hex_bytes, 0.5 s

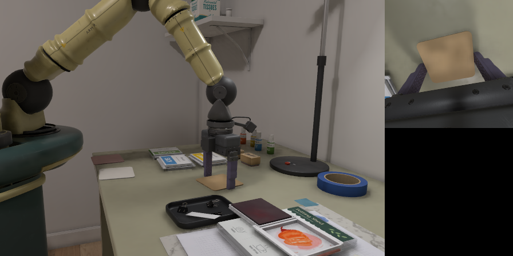R 71 273 764, -1 100 -1, 50 0 -87, 93. Camera 285, 0 18 98, 100 -1 0

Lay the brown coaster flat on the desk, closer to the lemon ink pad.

80281B7F880080080934E
